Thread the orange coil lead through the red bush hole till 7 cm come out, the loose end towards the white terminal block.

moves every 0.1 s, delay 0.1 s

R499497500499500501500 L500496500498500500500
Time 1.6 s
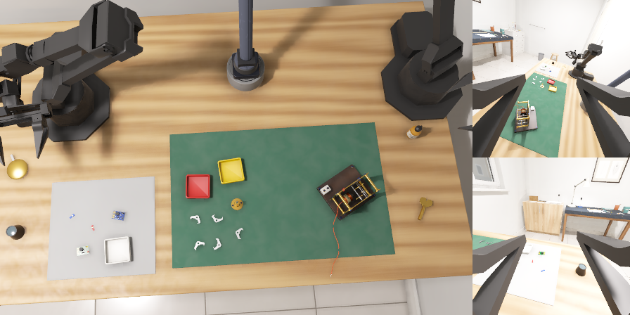C574 R389718306525508403404493474066 L600681319405512471469483593066

R502496499499497504500 L499497498494502497500
R507495498499491509500 L498498494488506493500
R517494498499483516500 L495502490478512486500
R526494498499474524500 L491507485468518480500
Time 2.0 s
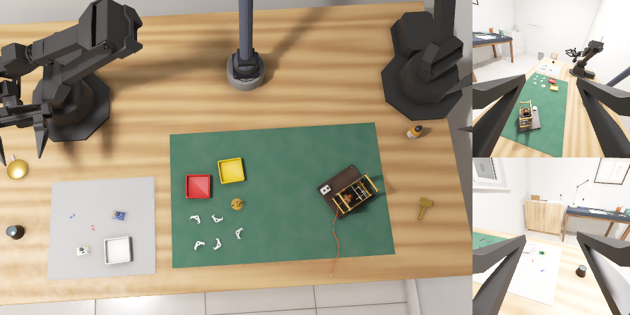C574 R390718305527508404404490473066 L600682319405513471470487594066

R535495499497467530500 L488513482460523477500
R541495501494462535500 L487517479455528475500
R544495503490458537500 L486520478452532476500
R544495504486456538500 L485522476451535477500
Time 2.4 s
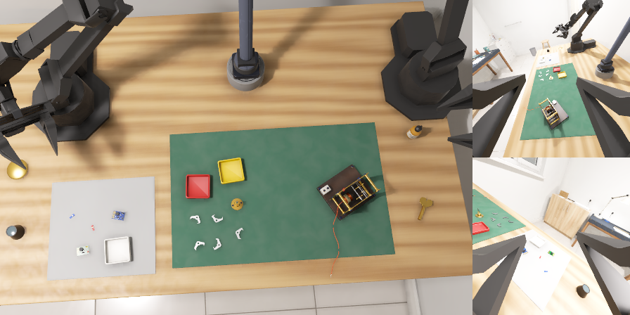C574 R402717306555520419430460442066 L596687313405529488499535593066

R543494505481455538500 L484523475451537479500
R543493505477454537500 L484525473451539481500
R542492505473453535500 L483526473451541484500
R542492505470452533500 L483526472452543486500
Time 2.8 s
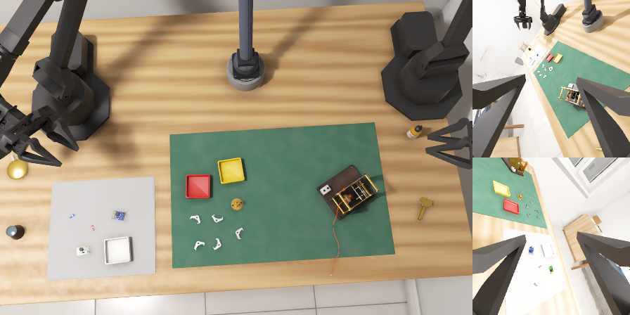C574 R414717308576533444478432430066 L592695307411545504538570561066

R542492505466451530500 L482526472453544488500
R542492504463451528500 L482526472454546489500
R543491503461451524500 L483526472455547491500
R544490502459451521500 L483527471456549492500
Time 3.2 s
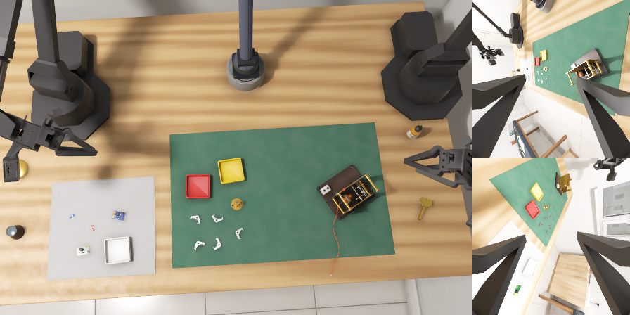C574 R429716310584550477542415469066 L586706298426564518563576487066

R546490501458451518500 L483527470458550494500
R549490501457451516500 L482528468460552494500
R551489500456451513500 L482527468461553495500
R552489500455450510500 L482527468463554495500
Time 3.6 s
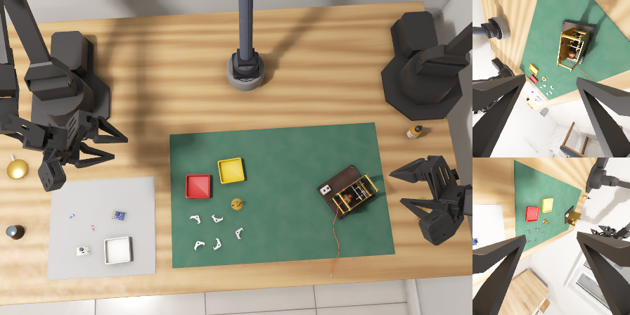C574 R441715311580560496559424526066 L582715291440577523546556431066

R554489499454451507500 L481527467464555496500
R557489498454451505500 L480528467466556496500
R561490499454451503500 L479528466468557496500
R564491500454451502500 L479528466470558496500
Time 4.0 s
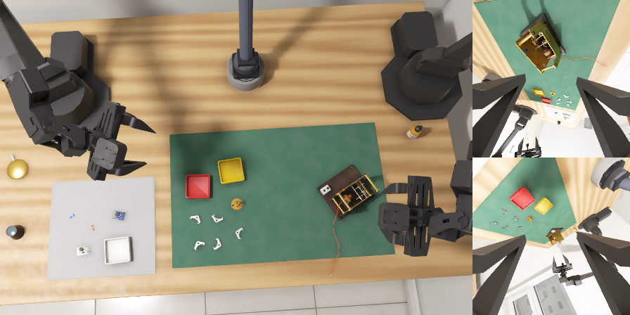C574 R459714312571570507529463588066 L576728280460589522486518403066

R567494501453451501500 L479528465472559496500
R569496501453452500500 L479527464473560495500
R572498501453452498500 L479527464475560494500
R574500501453452498500 L478526464477561494500
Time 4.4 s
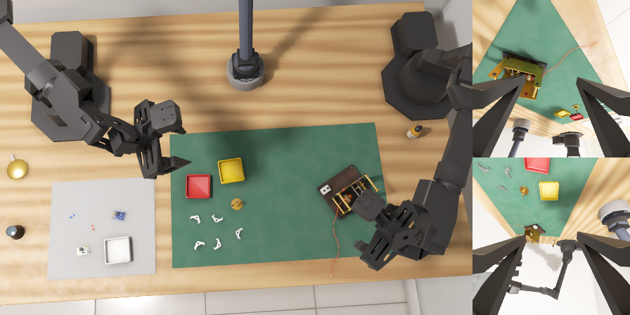C574 R479715313564576507476511596066 L570739271477596516429495430066

R577503500452453497500 L479523465479558493500
R579506498452453497500 L480519468482553493500
R580509494451454497500 L483514471484545493500
R579512489450455498500 L485510475487538494500
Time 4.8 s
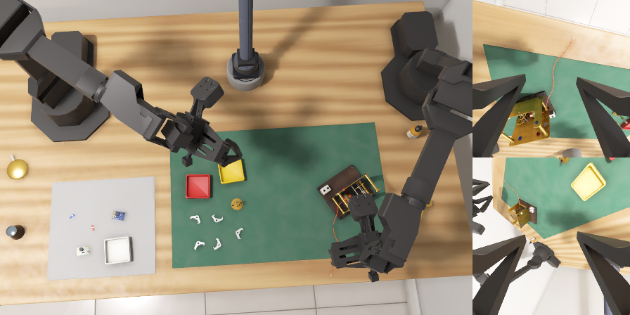C574 R502719313562578502433551554066 L565749261493599507401493488066

R574513484452458498500 L488505480490529496500
R566514482455462498500 L491501484492521497500
R556512480461468498500 L493496488494514499500
R545509479467475498500
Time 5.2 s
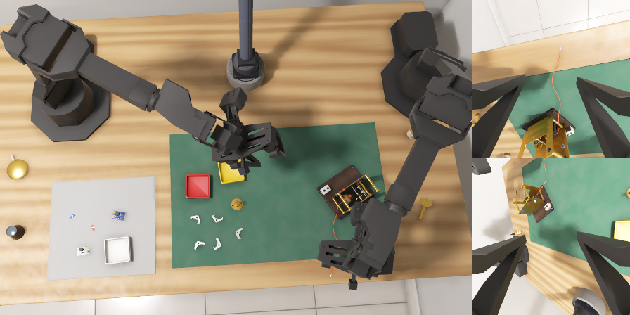C574 R523727308563577491422562489066 L562754256499600500402499520066

R535505482474481498500 L495491494
R526500486480487498500
R519495491487491498500 L495490496497501501500
hold
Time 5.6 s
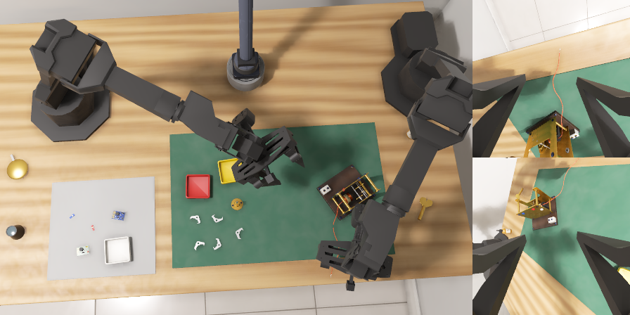C574 R531732302564575485427554459066 L562755256500600499403500524066

hold
hold
hold
L495490496497501501477
L493493495497500502500
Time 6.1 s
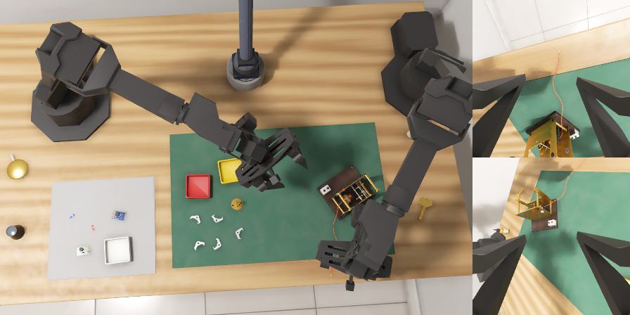C574 R533733301564575484428552454066 L562755256500600499403500524066

L491497494497499503461
L487503492
L485508491497498504470
L486513493
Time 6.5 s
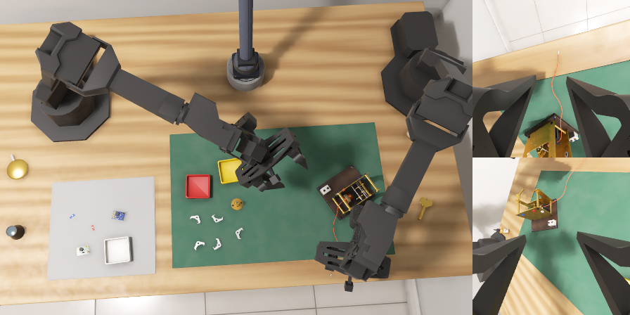C574 R533733301564575484428552454066 L561757255499600499403500523035

L489515495498499503500
L493512497
L495509499
hold
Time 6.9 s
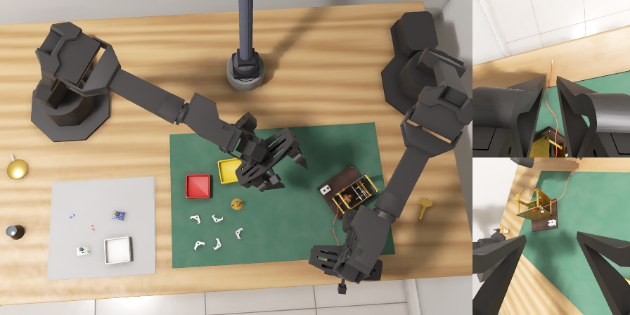C574 R533733301564575484428552454066 L559762254498600498403498523014

hold
L497496500
hold
hold
L497498500
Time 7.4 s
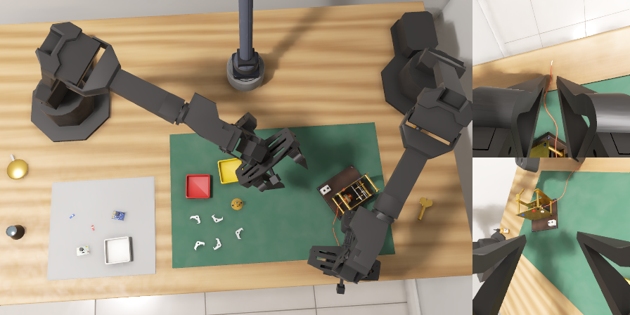C574 R533733301564575484428552454066 L559765254497600498403498522014

L497501500
L497504500
L497504500
hold
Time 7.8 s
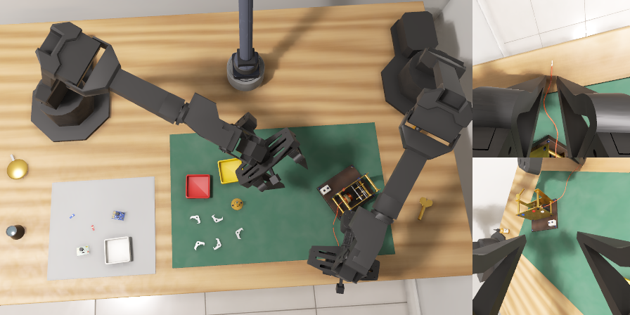C574 R533733301564575484428552454066 L559767254497600498403498522014

hold
L497498499499500500486
hold
hold
hold
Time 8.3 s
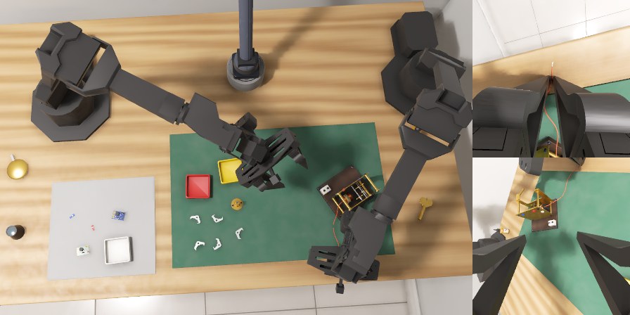C574 R533733301564575484428552454066 L559767254498600498403498522002

hold
hold
hold
hold
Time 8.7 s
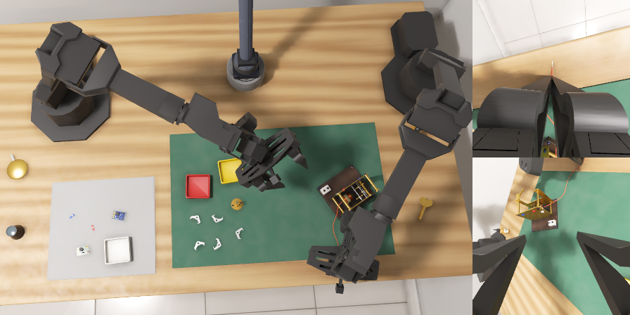C574 R533733301564575484428552454066 L559767254498600498403498523000

hold
L498485495497499502500
L499473491496499503500
L499466490
L499460490
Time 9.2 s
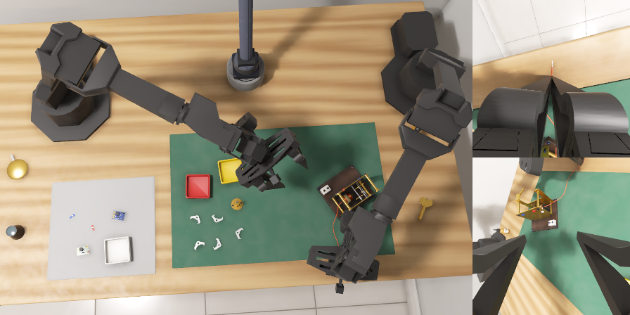C574 R533733301564575484428552454066 L559767254498600498403498523000

L500459491495500503500
L499462492
L498465492494500503500
hold
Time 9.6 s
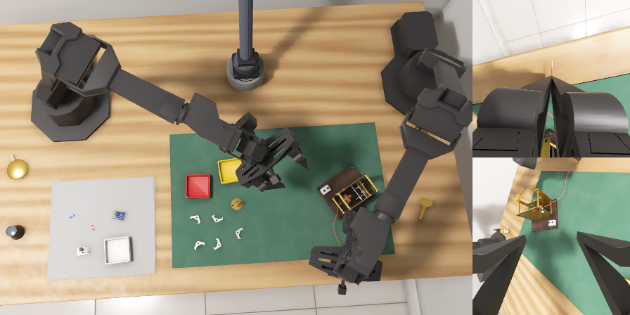C574 R533733301564575484428552454066 L559764254498600499402498522000

L498472492
hold
hold
hold
hold
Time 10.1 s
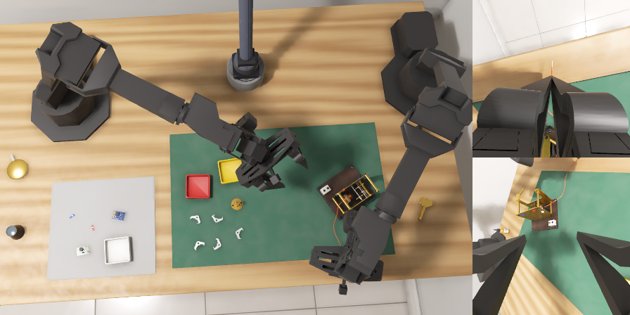C574 R533733301564575484428552454066 L559762253498600498403498522000

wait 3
L501472495495488504500
L505469498495477506500
L508466500495467509500
L511466502495462512500
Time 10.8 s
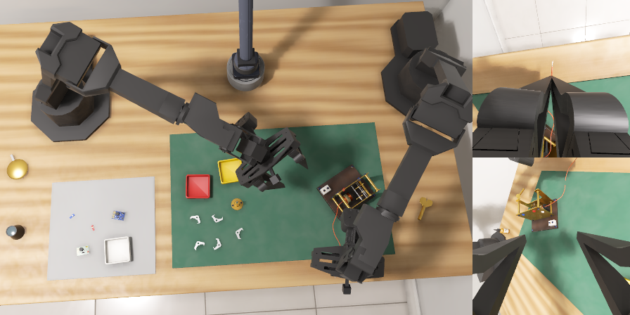C574 R533733301564575484428552454066 L559760254496600497400496508000

L512467502495459515500
L513468503496458518500
L513469505497456521500
L513471506498455523500
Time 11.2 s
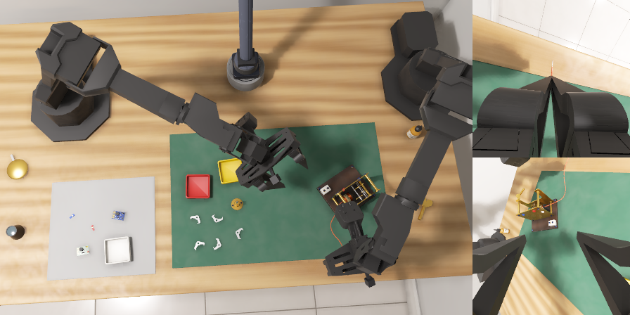C574 R533733301564575484428552454066 L563755256485599492408483465000

L513472507500454525500
L513473508502453527500
L513475509504453528500
L514476509507452528500
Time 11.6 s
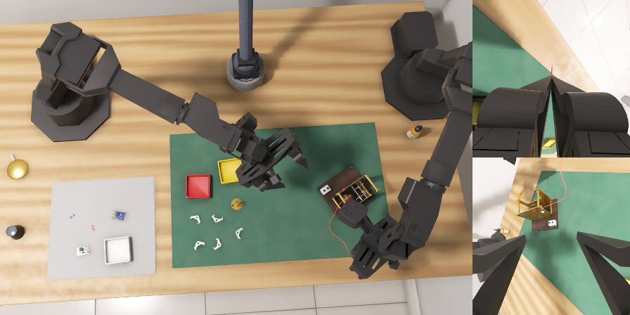C574 R533733301564575484428552454066 L567752259468593483443467425000

L514478510510452527500
L514479511513453527500
L514481511516453525500
L513482512518454523500
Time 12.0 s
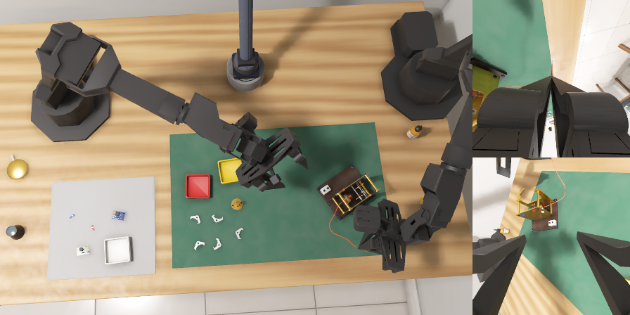C574 R533733301564575484428552454066 L572750263454585476498472404000

L512483512521454521500
L511484513522455519500
L510484513523456518500
R505484501498499497497 L509485513523457517500
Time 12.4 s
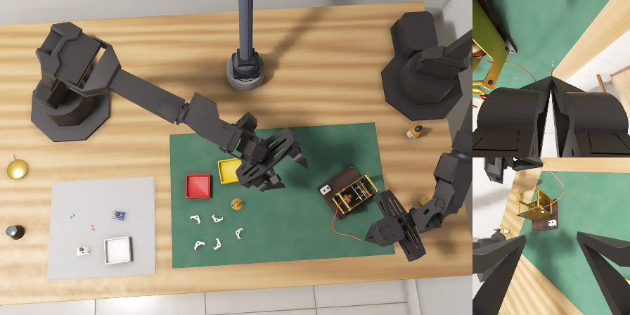C574 R533733301564575484428552454066 L575748268449582473549502413000

R505474504499500494500 L508486514523458516500
R506462506500500491494 L506487514523458515500
R508449507502500487500 L503489516522460515500
R510440508503500484493 L500489516521461514500
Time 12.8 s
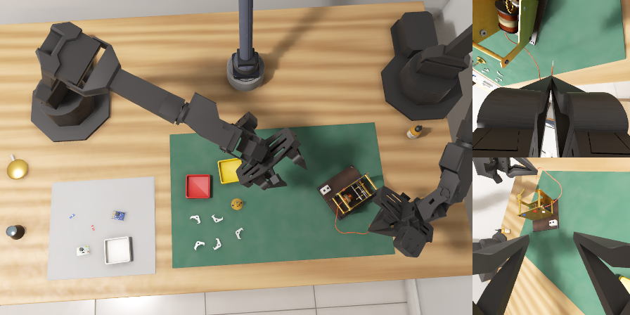C574 R534732302565574484429553455057 L578748273449582473580533451000

R517443506505500483500 L498490517521463514500
R526452503506500483492 L495490516520464514500
R534467498506500485500 L493490516519466513500
R539486494506499488493 L492491514518467513500
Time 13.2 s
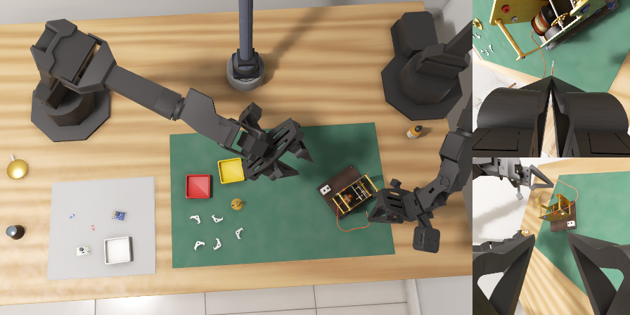C574 R539722305575566489437565458042 L578748278449582473585552498000

R539505491505499492500 L489491514517469512500
R537513490504499494493 L488491513515472511500
R532518489 L487491513510481508500
R529520489502500496494 L489492513504490504500
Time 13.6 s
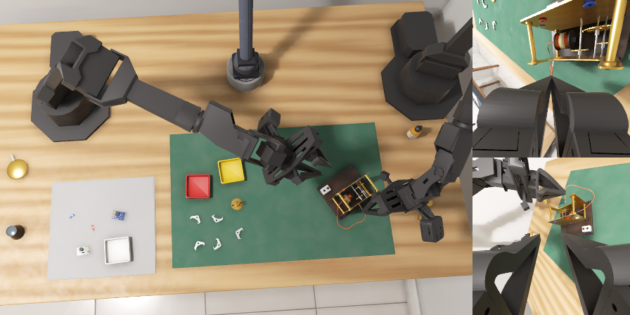C574 R549726303578562494441571461028 L576748282449582473574557535000

R525519489 L491492512
R522515490500499496497 L492492511
R519510491 L493491508
R516506491 L494491507
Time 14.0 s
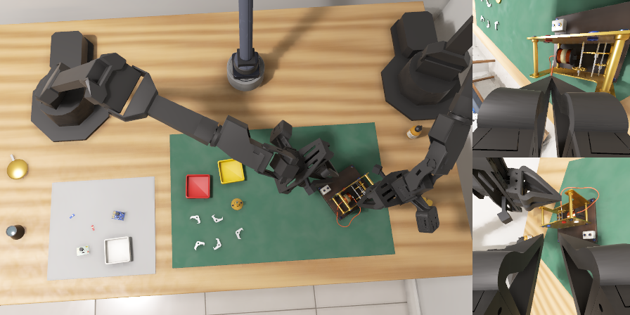C574 R557738301578562497442572462019 L573748287449582473569557544000

R512500492500500497500 L495491505
R509495493 L496491503
hold
R504486494
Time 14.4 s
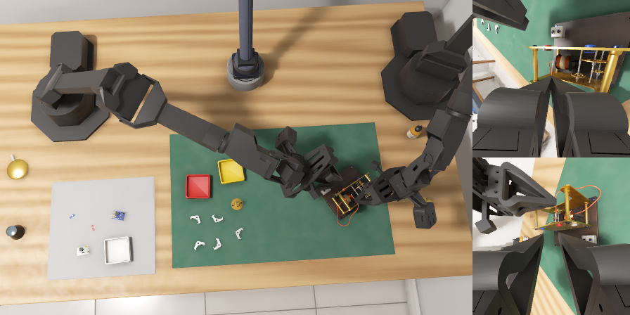C574 R560744300578562498442572462019 L572748289450582473569557544000

hold
hold
L496491500
L494491500497499502500
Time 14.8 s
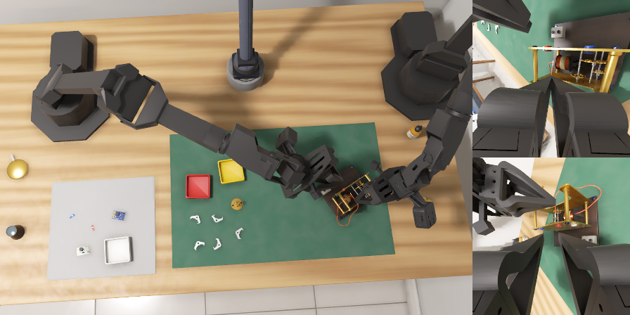C574 R560744300578562498442572463019 L572748289450582473569557544000

L492491500
L491490500
L492490501
L493491501
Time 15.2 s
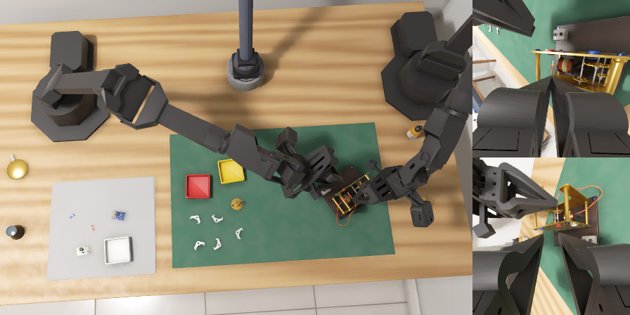C574 R560744300578562498442572463019 L570748289449582472569558544000

L495491500497500501500
hold
hold
hold
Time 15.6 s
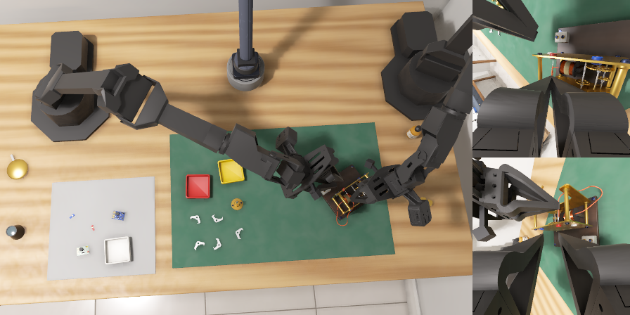C574 R560744300578562498442572463019 L569748289449582472569558544000

hold
L498491500
L498491501
L497491502
L496491502
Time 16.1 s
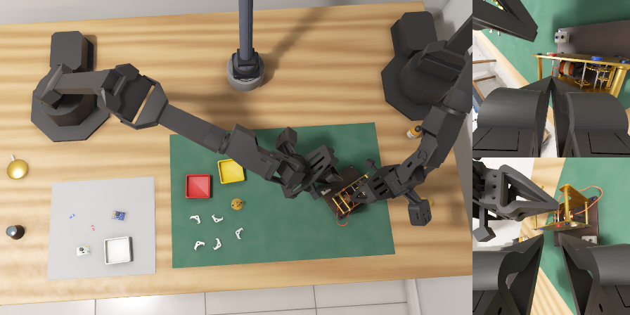C574 R560744300578562498442572463019 L569748290449582472569558544000

L496491502
L496491502
L497491502
L497491502
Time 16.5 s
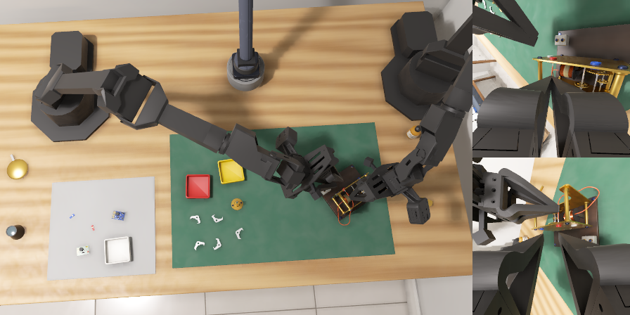C574 R560744300578562498442572463019 L569748291449582472569558544000

hold
hold
hold
hold
